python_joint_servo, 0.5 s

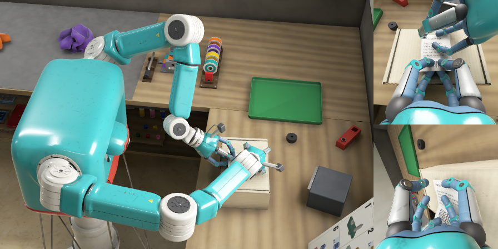R joints 84 29 -80 73 113 -34 -167, 560 73 108, 17 75 -63, -78 -29 -55, 38, tips 0 -27 123, 24 0 123, 0 25 123, -26 0 123. L joints 124 21 -123 120 -131 67 99, 476 64 106, 79 4 -61, 46 -69 55, 14, tips 0 14 123, 12 0 123, 0 -14 123, -11 0 122. Torso joints 420. Base. Camera 487 -1188 1454, -8 72 -69, 99 11 -1
right.servo_j([1.467, 0.510, -1.391, 1.276, 1.967, -0.595, -2.910])
right.gripper.move(0.038)
right.move_thumb(0.000, -0.027, 0.123)
right.move_index(0.024, 0.000, 0.123)
right.move_middle(0.000, 0.025, 0.123)
right.move_ring(-0.026, 0.000, 0.123)
left.servo_j([2.170, 0.374, -2.147, 2.089, -2.292, 1.166, 1.726])
left.gripper.move(0.014)
left.move_thumb(0.000, 0.014, 0.123)
left.move_index(0.012, 0.000, 0.123)
left.move_middle(0.000, -0.014, 0.123)
left.move_ring(-0.011, 0.000, 0.122)
torso.move(0.420)
base.move(0.000, 0.000, 0.000)

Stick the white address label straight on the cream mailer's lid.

right.servo_j([1.458, 0.504, -1.390, 1.268, 1.968, -0.597, -2.920])
right.gripper.move(0.048)
right.move_index(0.037, 0.000, 0.125)
right.move_middle(0.000, 0.035, 0.125)
right.move_ring(-0.027, 0.000, 0.123)
left.servo_j([2.171, 0.373, -2.144, 2.087, -2.291, 1.164, 1.724])
left.gripper.move(0.039)
left.move_thumb(0.000, 0.027, 0.123)
left.move_index(0.028, 0.000, 0.123)
left.move_middle(0.000, -0.027, 0.123)
left.move_ring(-0.039, 0.000, 0.121)
